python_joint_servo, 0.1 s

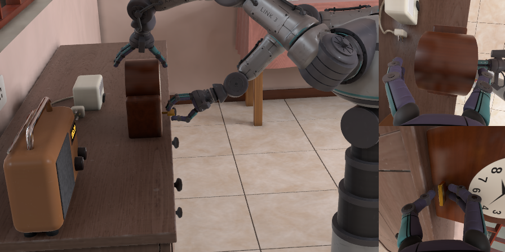R joints 92 -16 40 60 -26 23 -24, 451 170 32, 60 72 -34, 22 26 94, 18, tips 0 -15 96, 8 15 97, -8 15 97. L joints 128 2 -17 59 35 -54 18, 498 222 161, 38 -21 -90, -68 -73 -12, 83, tips 0 59 91, 8 -58 92, -8 -58 92. Torso joints 253. Camera -497 1123 539, 63 -68 -38, -74 -67 -4
right.servo_j([1.611, -0.288, 0.690, 1.042, -0.453, 0.404, -0.416])
right.gripper.move(0.018)
right.move_thumb(0.000, -0.015, 0.096)
right.move_index(0.008, 0.015, 0.097)
right.move_middle(-0.008, 0.015, 0.097)
left.servo_j([2.242, 0.040, -0.297, 1.029, 0.613, -0.949, 0.318])
left.gripper.move(0.083)
left.move_thumb(0.000, 0.059, 0.091)
left.move_index(0.008, -0.058, 0.092)
left.move_middle(-0.008, -0.058, 0.092)
torso.move(0.253)

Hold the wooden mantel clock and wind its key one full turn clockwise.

right.servo_j([1.610, -0.289, 0.689, 1.041, -0.447, 0.406, -0.415])
right.move_thumb(0.000, -0.016, 0.096)
right.move_index(0.008, 0.013, 0.097)
right.move_middle(-0.008, 0.013, 0.097)
left.servo_j([2.241, 0.040, -0.298, 1.026, 0.612, -0.952, 0.319])
left.move_thumb(0.000, 0.058, 0.091)
left.move_index(0.008, -0.057, 0.092)
